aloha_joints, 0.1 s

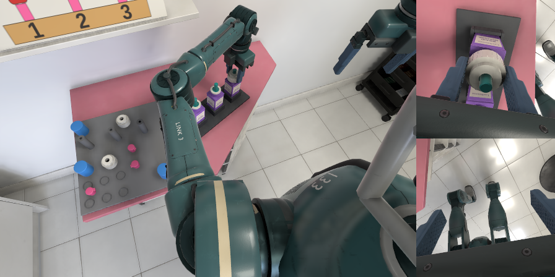R joints 128 38 -100 104 -58 96 -114, 392 -140 357, 0 0 -100, 0 -100 0, 110. L joints 84 17 -83 58 82 -91 -13, 589 114 130, 0 -1 -100, -81 -58 1, 46. Torso joints 369. Base. Camera 54 235 705, 44 -2 -90, -4 -100 1
[1.460, 0.289, -1.442, 1.018, 1.437, -1.592, -0.232, 0.42, 2.239, 0.658, -1.745, 1.817, -1.004, 1.682, -1.997, 1.00, 0.369, 0.000, 0.000, 0.000]

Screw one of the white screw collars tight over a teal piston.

[1.455, 0.292, -1.441, 1.020, 1.433, -1.587, -0.660, 0.32, 2.239, 0.658, -1.745, 1.816, -1.005, 1.682, -1.999, 1.00, 0.369, 0.000, 0.000, 0.000]
